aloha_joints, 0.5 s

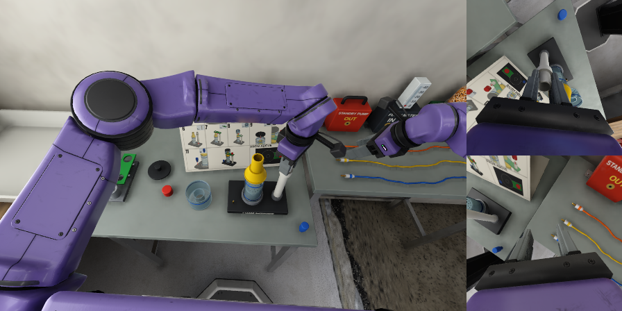R joints 132 79 43 108 87 65 -39, 526 -345 205, 35 31 -88, 68 -73 2, 48. L joints 111 -8 70 74 90 90 -83, 450 -131 210, 0 0 -100, -76 65 0, 24. Torso joints 762. Base. Head 3 53. Camera 123 4 689, 59 3 -80, 5 -100 0
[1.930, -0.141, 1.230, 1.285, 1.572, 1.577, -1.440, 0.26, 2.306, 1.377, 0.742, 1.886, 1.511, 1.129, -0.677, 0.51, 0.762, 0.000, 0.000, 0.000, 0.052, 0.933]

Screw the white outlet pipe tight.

[1.931, -0.141, 1.230, 1.286, 1.571, 1.577, -1.456, 0.38, 2.306, 1.378, 0.742, 1.887, 1.511, 1.130, -0.677, 0.51, 0.762, 0.000, 0.000, 0.000, 0.053, 0.933]
